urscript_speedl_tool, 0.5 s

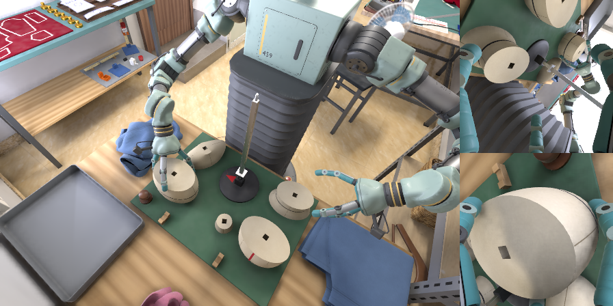R -162 700 389, 10 82 -56, 5 56 83, 137, tips 0 -77 148, 63 37 147, -68 40 147. L 302 588 264, -74 64 17, -56 -46 -69, 140, tips 0 78 147, 68 -39 147, -67 -39 147. Base. Camera 767, 5 82 58, 100 -6 0

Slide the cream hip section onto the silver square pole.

speedl(in_tool([-0.067, -0.109, -0.154, -0.18, -0.18, -0.42]), a=5) # right
rq_move(36) # right
set_thumb([0.000, 0.000, 0.000]) # right
set_index([0.000, 0.000, 0.000]) # right
set_middle([0.000, 0.000, 0.000]) # right
speedl(in_tool([0.000, 0.000, 0.000, 0.00, 0.00, 0.00]), a=5) # left
rq_move(3) # left
set_thumb([0.000, 0.000, 0.000]) # left
set_index([0.000, 0.000, 0.000]) # left
set_middle([0.000, 0.000, 0.000]) # left
set_base([0.000, 0.000, 0.000])
